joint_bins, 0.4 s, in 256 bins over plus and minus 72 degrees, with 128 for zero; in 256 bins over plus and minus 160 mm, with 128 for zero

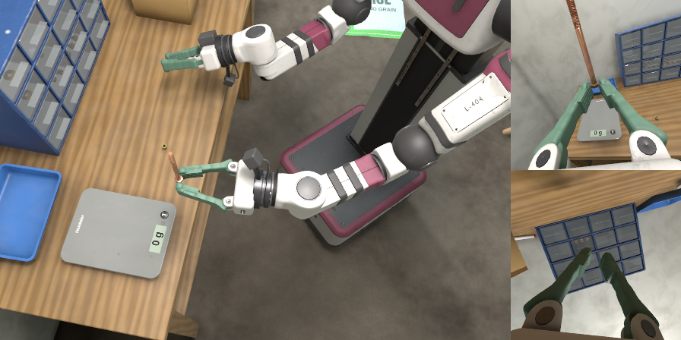R joints -4 -8 89 -72 -34 102, 482 -308 880, 80 -52 -31, 60 63 48, 16. L joints 26 -4 64 -90 31 87, 614 6 1003, 76 -64 -1, -64 -76 0, 11. Torso joints 791. Camera 683 283 1722, -23 -29 -93, -83 56 3

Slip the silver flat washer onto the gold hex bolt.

113 128 120 71 125 136 41 128 128 128 128 128 128 1 128
